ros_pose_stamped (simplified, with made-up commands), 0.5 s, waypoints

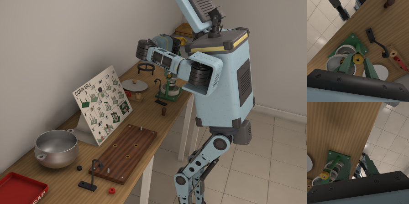R 299 -393 180, 0 0 -100, -76 -65 0, 42. L 348 -112 172, 0 -1 -100, 72 70 -1, 37. Base. Camera -445 1727 1020, 38 -80 -47, -87 -48 10
right_pose: {position: {x: 0.2987, y: -0.3926, z: 0.1799}, orientation: {x: -0.909, y: 0.417, z: -0.001, w: 0.001}}
right_gripper: {position: 0.0424}
left_pose: {position: {x: 0.3480, y: -0.1119, z: 0.1717}, orientation: {x: 0.389, y: 0.921, z: -0.004, w: 0.001}}
left_gripper: {position: 0.0368}
base: {forward: 0.0000, left: 0.0000, turn_left: 0.000}

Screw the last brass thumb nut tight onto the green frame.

right_pose: {position: {x: 0.2986, y: -0.3925, z: 0.1799}, orientation: {x: -0.909, y: 0.417, z: 0.000, w: 0.001}}
left_pose: {position: {x: 0.3484, y: -0.1116, z: 0.1716}, orientation: {x: -0.148, y: 0.989, z: -0.003, w: -0.004}}
base: {forward: -0.0001, left: 0.0000, turn_left: 0.000}
